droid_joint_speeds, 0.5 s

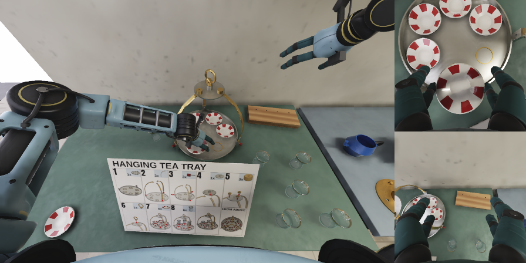R joints 139 65 -123 103 88 -65 127, 580 -332 410, 65 0 -76, 0 -100 0, 108, tips 19 -62 131, 19 62 131, -19 58 131, -19 -58 131. L joints 92 18 -118 98 -117 50 -24, 498 -7 85, 37 -19 -91, -48 -88 -1, 108, tips 18 62 131, 19 -62 131, -19 -53 133, -19 53 133. Torso joints 680. Base. Head 0 52. Camera 129 -2 633, 61 0 -79, 0 -100 0

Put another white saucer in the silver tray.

[0.00, 0.00, 0.00, 0.00, 0.00, 0.00, 0.00, 0.03, 0.000, 0.000, 0.000, 0.000, 0.000, 0.000, 0.000, 0.000, 0.000, 0.000, 0.000, 0.000, -0.08, -0.08, -0.03, -0.24, 0.06, -0.11, -0.13, 0.03, 0.000, 0.000, 0.000, 0.000, 0.000, 0.000, 0.000, 0.000, 0.000, 0.000, 0.000, 0.000, 0.001, 0.000, 0.000, 0.000, 0.00, 0.00]
